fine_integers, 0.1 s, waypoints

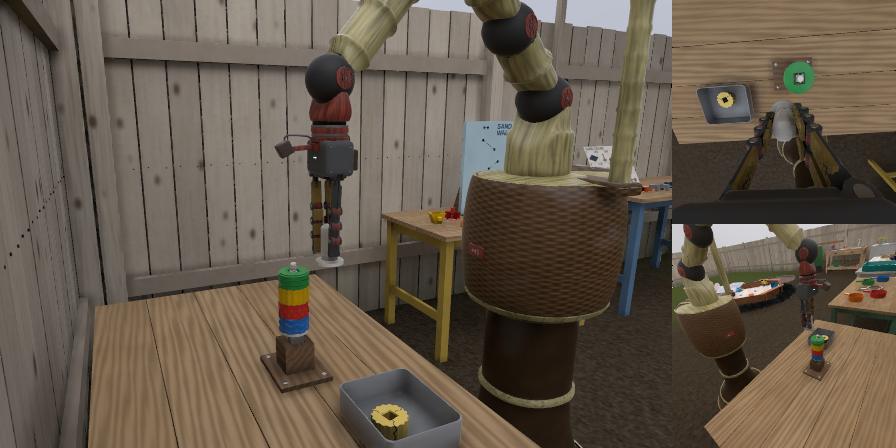R 669 206 252, 1 0 -100, 6 -100 0, 30. Camera 937 979 474, -33 -92 -22, -94 34 0
66917,20640,25180,-31358,-985,-140,2967

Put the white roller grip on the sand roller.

72146,18407,27074,-31362,-1126,-151,1928
